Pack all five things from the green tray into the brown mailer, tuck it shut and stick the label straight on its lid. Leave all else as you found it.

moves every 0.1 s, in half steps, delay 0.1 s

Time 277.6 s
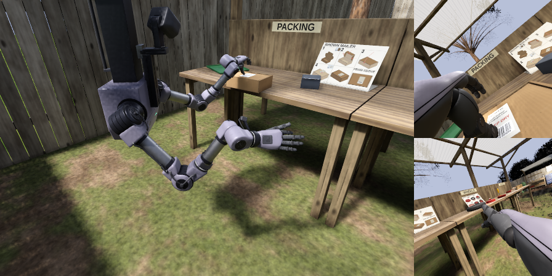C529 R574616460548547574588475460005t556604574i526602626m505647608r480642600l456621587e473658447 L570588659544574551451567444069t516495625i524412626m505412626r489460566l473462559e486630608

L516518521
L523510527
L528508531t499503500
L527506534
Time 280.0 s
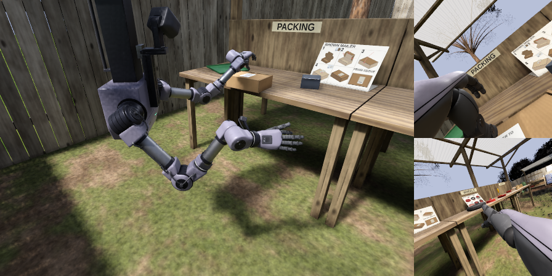C529 R574616460548547575588475460005t556604574i526602626m505647608r480642600l456621587e473658447 L577581666545574551452568445068t515495624i524412626m505412626r489460566l473462559e491621606

L435514416
L438518418
L443524425
L456538443
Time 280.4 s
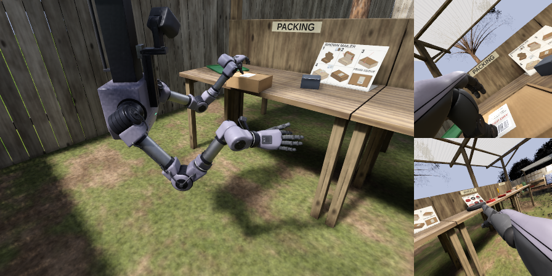C529 R574616460548547575588475460005t556604574i526602626m505647608r480642600l456621587e473658447 L563585649545573551452568445068t515495624i524412626m505412626r489460566l473462559e485634604

L475554470
L497554497
L512538516
L523520527
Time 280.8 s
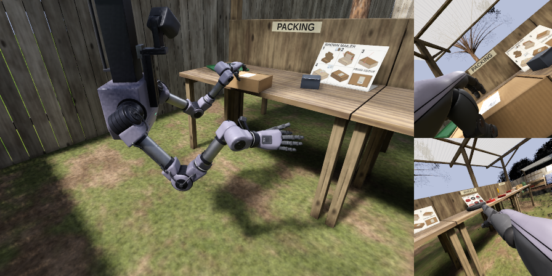C529 R574616460548547574588475460005t556604574i526602626m505647608r480642600l456621587e473658447 L561595647544574551451567444068t515495624i524412626m505412626r489460566l473462559e479641605

L528510531
L528502533
L527500534
L526500532
